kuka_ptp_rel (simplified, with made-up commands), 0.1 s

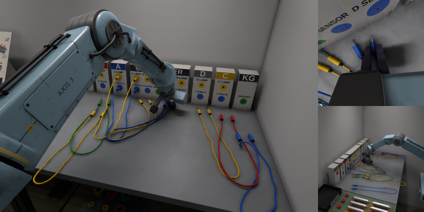R joints 0 62 -16 67 19 28 -20, 802 -114 835, 49 -11 -86, -21 -98 0, 11. Torso joints 493. Base. Camera 38 -249 1238, 86 21 -47, 24 -97 1

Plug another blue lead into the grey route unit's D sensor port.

PTP_REL {A1 -0.10, A2 -0.61, A3 0.01, A4 0.70, A5 -0.02, A6 -0.12, A7 -0.03}
GRIP(0.0)
